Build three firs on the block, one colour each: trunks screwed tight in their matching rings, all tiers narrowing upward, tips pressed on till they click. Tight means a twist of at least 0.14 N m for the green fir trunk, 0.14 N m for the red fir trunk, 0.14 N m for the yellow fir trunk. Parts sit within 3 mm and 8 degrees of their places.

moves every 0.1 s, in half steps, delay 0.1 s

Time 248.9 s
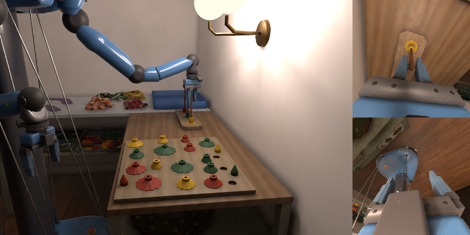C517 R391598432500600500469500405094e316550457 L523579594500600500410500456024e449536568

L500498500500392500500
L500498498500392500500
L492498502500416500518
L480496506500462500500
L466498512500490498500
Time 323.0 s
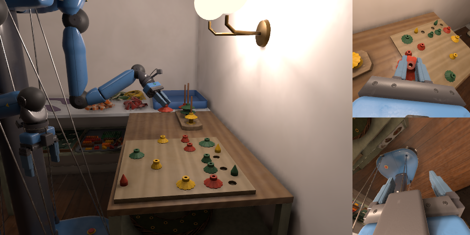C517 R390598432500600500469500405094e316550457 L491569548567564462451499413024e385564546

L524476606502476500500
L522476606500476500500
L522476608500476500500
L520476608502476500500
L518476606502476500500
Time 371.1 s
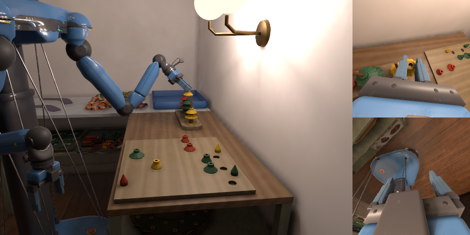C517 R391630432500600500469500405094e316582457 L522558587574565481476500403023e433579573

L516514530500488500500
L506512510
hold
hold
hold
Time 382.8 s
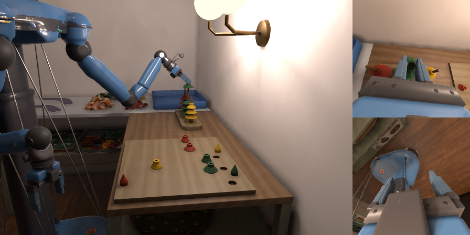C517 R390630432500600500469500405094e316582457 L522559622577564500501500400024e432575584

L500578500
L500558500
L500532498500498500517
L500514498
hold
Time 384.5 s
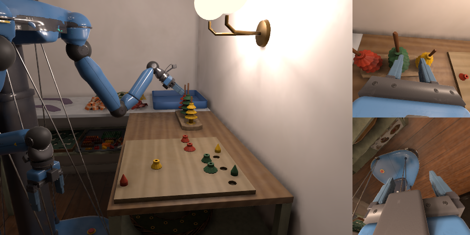C517 R390630432500600500469500405094e316582457 L511570606577564494492500400041e419586573

L502522392500518502500
L504522392498518500500
L508520392498518500500
L508520392500518500500
L508522392500518500500
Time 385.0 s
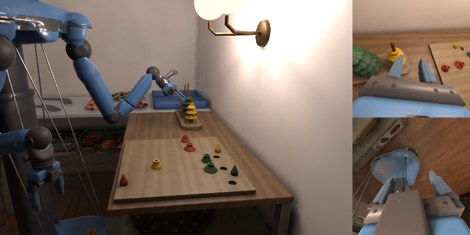C517 R390630432500600500469500405094e316582457 L513576576574564482476500403041e415591560

L508520392500518500500
L508520394498518500500
L506522394498518500500
L508522394500518500500
L508524394500518500500
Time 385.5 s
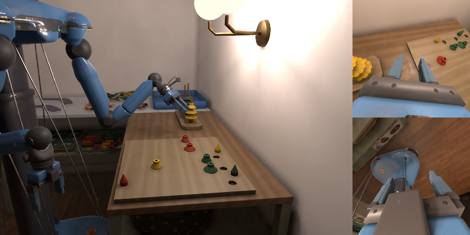C517 R390630432500600500469500405094e316582457 L515582546570564470460500408041e411593552

L508524394500518500500
L506522392498518500500
L506522394498518500500
L508522396500518500500
L508526402500516498500
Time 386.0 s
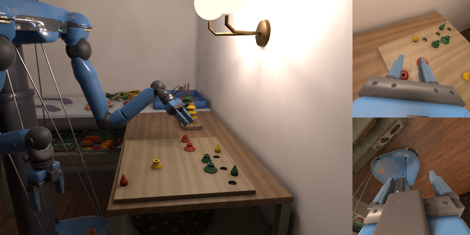C517 R390630432500600500469500405094e316582457 L517589517564565458445500416041e412593545

L506532412500514498500
L502534442498510500500
L502528474
L500518494
L500504500500500500500
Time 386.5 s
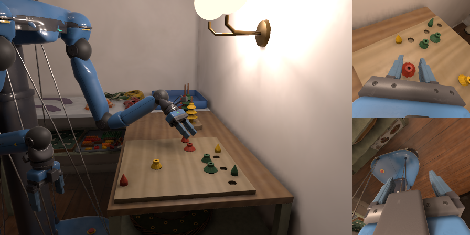C517 R391630432500600500469500405094e316582457 L518597503561564453439500420041e411593543

hold
hold
L500508500
L498518502
L498528502
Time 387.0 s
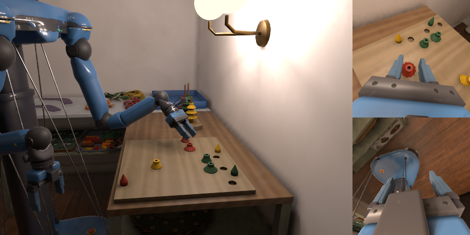C517 R391630432500600500469500405094e316582457 L518599503561564453439500420041e410593543

L500534500
L500530500
L500520500500500500460
L500510500500500500460
L500504500500500500460
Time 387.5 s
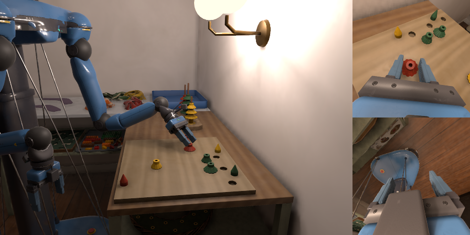C517 R391630432500600500469500405094e316582457 L518605503561564453439500421041e408594543

hold
hold
L500500500500500500471
hold
hold
L500490500
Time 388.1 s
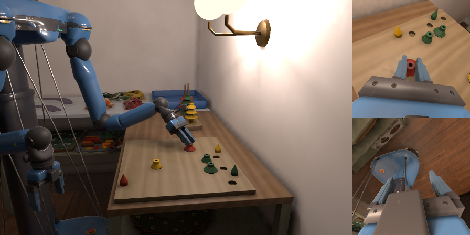C517 R390630432500600500469500405094e316582457 L518605503561564453439500421024e408594543

L500476500
L500454500
L500442500
L500452500
L500468500
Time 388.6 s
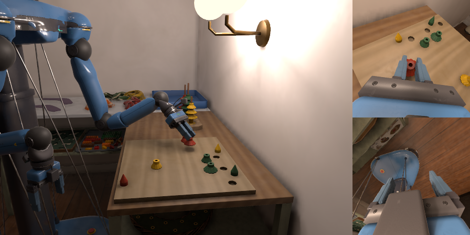C517 R391630432500600500469500405094e316582457 L518595503561564453439500420024e412593542

L500484500
hold
hold
L498494514500498500500
L498490530500496500500
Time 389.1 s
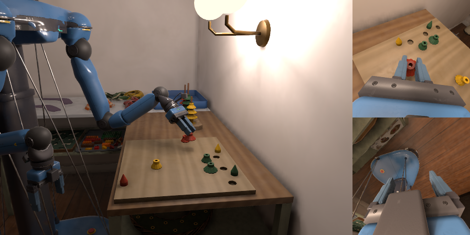C517 R391630432500600500469500405094e316582457 L518592504561564453439500420024e413592543

L496482556500492500500
L492476580500486500500
L490470594500484500500
L492468600502484500500
L492468600502484500500
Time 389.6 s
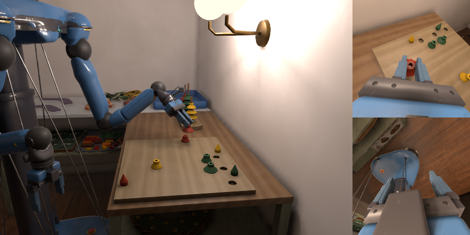C517 R391630432500600500469500405094e316582457 L516586523566564460448500414024e411593547

L492468600500482500500
L492468600500482500500
L492468602500482500500
L490468602500484500500
L490468602502484500500
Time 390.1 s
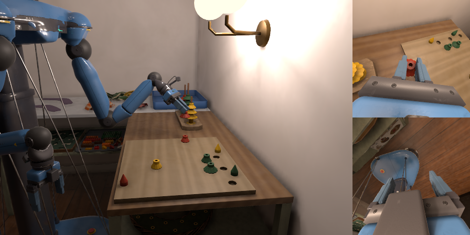C517 R391630432500600500469500405094e316582457 L514577551571564471463500407024e413592554

L492466602502482500500
L492468600500482502500
L492468600500482502500
L492468602500482500500
L492468602500482500500
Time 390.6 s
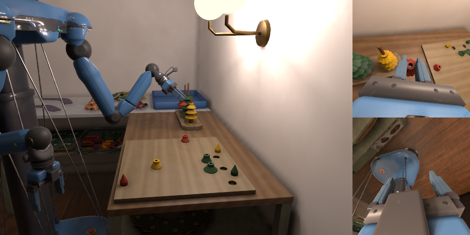C517 R391630432500600500469500405094e316582457 L511568579575564483478500402024e419588565

L492468600502484500500
L492468600502484500500
L492468602500482500500
L496466602500482500500
L498466602500482500500
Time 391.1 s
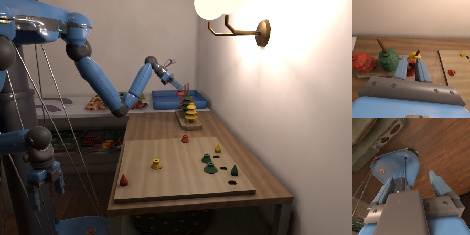C517 R391630432500600500469500405094e316582457 L509560607576564495494500400024e424581579

L504468602502482500500
L510470600502482500500
L518474600500482500500
R500500500 L526478600500482498500
L532486596502482498500
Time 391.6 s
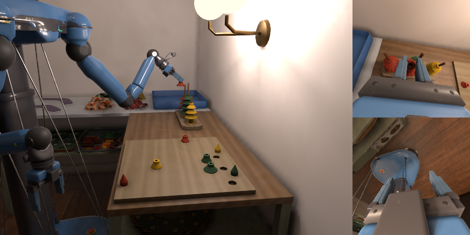C517 R391630432500600500469500405094e316582457 L512552636576565508511499401024e430571593

L532494584502484500500
L524504558502488500500
L514512532502492500500
L506508512
L502502502
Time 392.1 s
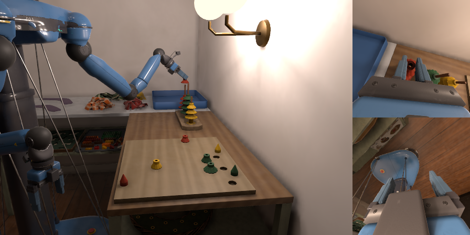C517 R391630432500600500469500405094e316582457 L518552652575565516521500402024e433565597

hold
hold
L500508498
L500518498
L500524498
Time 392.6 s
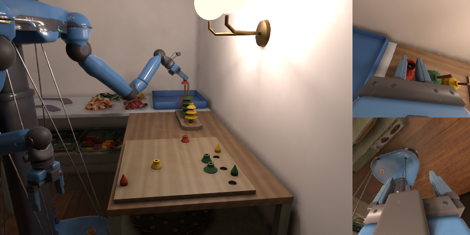C517 R391630432500600500469500405094e316582457 L518554652575564517521500402024e432566596

L498526500
L498536500
L500548500
L500556500
L500556500
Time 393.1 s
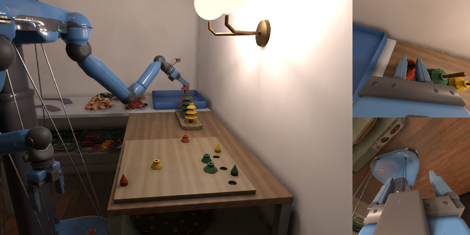C517 R391630432500600500469500405094e316582457 L518566652575564517521500402024e429571593

L500542500
L500524500500500498517
L498510498
L500504500
L500500500
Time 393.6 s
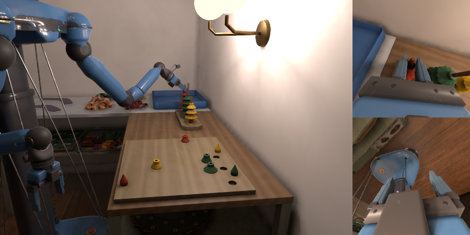C517 R391630432500600500469500405094e316582457 L518572652575564517521500402034e427574591

hold
hold
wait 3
L488494498
L474486494
L462480486
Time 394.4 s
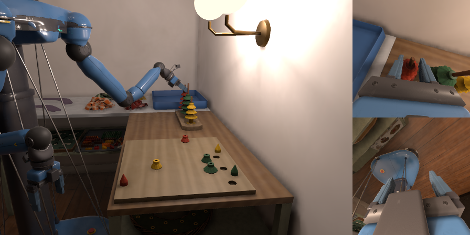C517 R391630432500600500469500405094e316582457 L516572652575564517521500402041e426575591

L458480474498502500500
L464490448498508502500
L472500422500516502500
L478508402500520500500
L484512392500522500500
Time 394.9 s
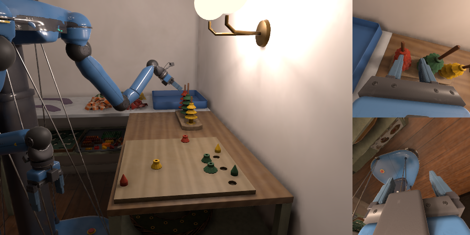C517 R390630432500600500469500405094e316582457 L507569638576564511514500401041e420581584

L486514390500522500500
L486512390498522500500
L486514390498522500500
L488514388500522500500
L488514390500522500500
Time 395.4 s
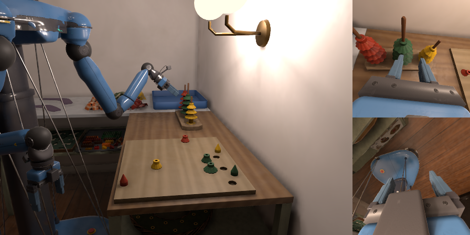C517 R391630432500600500469500405094e316582457 L503572609577564496494500400041e413589570

L486514390498524500500
L484514390498524500500
L486514390500522500500
L486512392500522500500
L486512392498522500500
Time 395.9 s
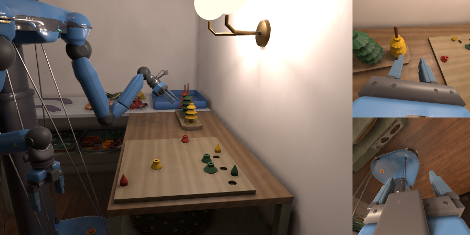C517 R391630432500600500469500405094e316582457 L499576578574564480474501403041e405594558

L486514392498522502500
L486514392500522502500
L486512390500522500500
L486512392498522500500
L486514392498522500500
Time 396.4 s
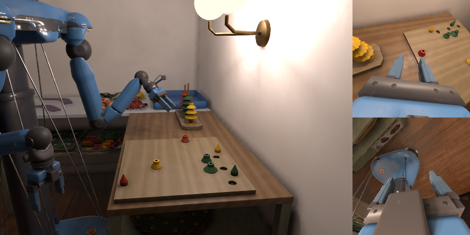C517 R391630432500600500469500405094e316582457 L495580548568565466455500411041e398596550

L486514394500522500500
L486514394500522500500
L486514392498522500500
L484514392498522500500
L484514392500522498500
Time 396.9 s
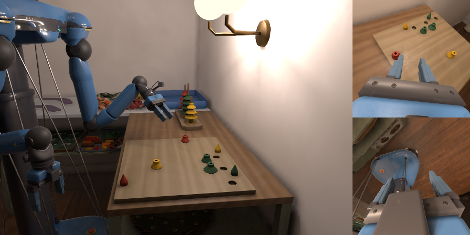C517 R391630432500600500469500405094e316582457 L491584519560565453438500422041e393596546

L486516392500522500500
L486516394498522500500
L486512394498522500500
L486512394498522500500
L486514394500522500500
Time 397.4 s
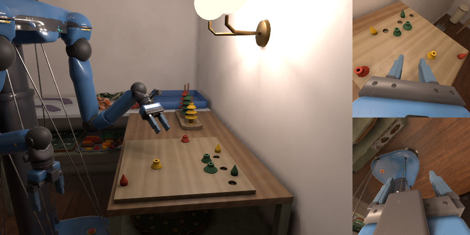C517 R391630432500600500469500405094e316582457 L487588489549564441423500436041e396596543

L486516394500520500500
L488522400498520500500
L490528412498518500500
L494528440500512500500
L498524470500506500500
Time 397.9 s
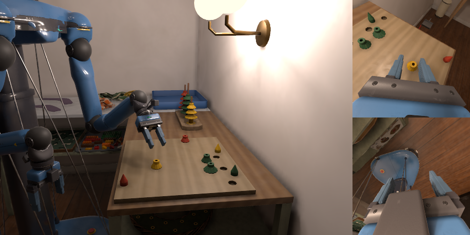C517 R391630432500600500469500405094e316582457 L483594463538564433413500451041e401595538

L498514490
hold
hold
L502500500
L502502500
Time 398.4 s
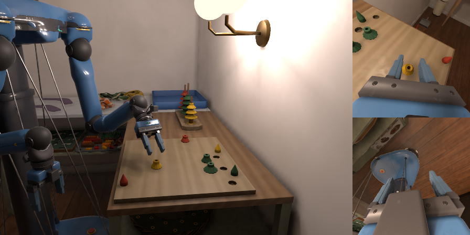C517 R390630432500600500469500405094e316582457 L483597461537564433412500452041e400595538

L502508500
L502518502
L500528502
L500534500
L500530500
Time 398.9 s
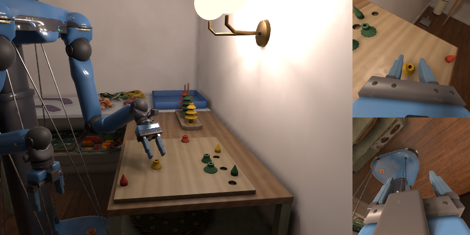C517 R391630432500600500469500405094e316582457 L483602461537564433412500452041e399595539

L500520500500500500460
L500510500500500500460
L500504500500500500460
hold
L500500500500500500471
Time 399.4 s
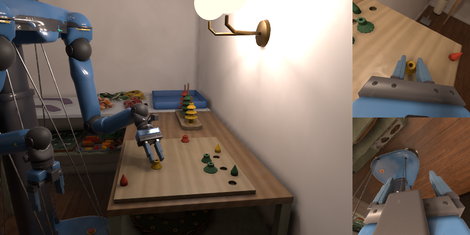C517 R391630432500600500469500405094e316582457 L483605461537564433412500452023e398595540

hold
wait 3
L500488500
L500474500
L500456500
L500444500
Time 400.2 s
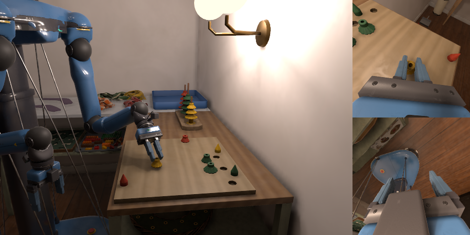C517 R391630432500600500469500405094e316582457 L483602461537564433412500452023e399595539

L500452500
L500468500
L500484500
hold
hold
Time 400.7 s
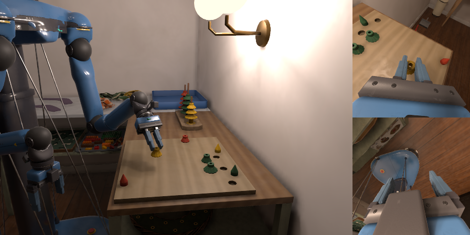C517 R391630432500600500469500405094e316582457 L483592461537564433412500452023e402594537

hold
L504496514500498500500
L510490534500494500500
L518480560500488500500
L526474584500484500500
